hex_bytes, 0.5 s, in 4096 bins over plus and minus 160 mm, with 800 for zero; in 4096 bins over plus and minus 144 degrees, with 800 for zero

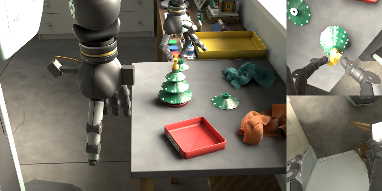R -77 405 573, 0 100 0, 19 0 98, 126, tips 0 -75 145, 23 74 147, 0 74 147, -23 74 147. L 100 537 1191, 0 100 0, -89 0 -46, 24, tips 0 22 145, 23 -101 131, 0 -20 146, -23 -103 129. Camera 1461, -1 50 86, 100 2 0

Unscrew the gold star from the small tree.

8008008008008008000008008008008008008008008008008008008007FA8128167FA802805DDF8007C17FF8008008008008387FF800800800
